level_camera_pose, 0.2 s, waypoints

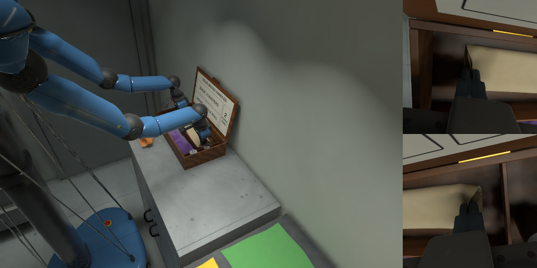R 10 845 936, 9 97 22, 46 16 -87, 3. L -89 845 1130, 24 97 -7, 40 -17 -90, 3. Base. Camera 880, 0 65 76, 100 0 0
R503711484509597522546516413003 L478711532524597493540483410003 B500500500

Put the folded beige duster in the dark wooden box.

R502712484509597522546516413001 L478711533524597493540483410000
